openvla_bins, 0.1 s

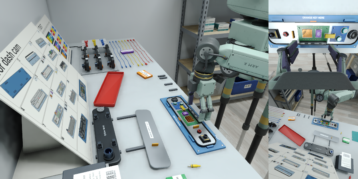R 246 80 752, 2 85 52, -25 -50 83, 94. Base. Camera 507, -2 -86 -52

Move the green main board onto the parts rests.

128 131 130 128 128 128 201 128 128 128
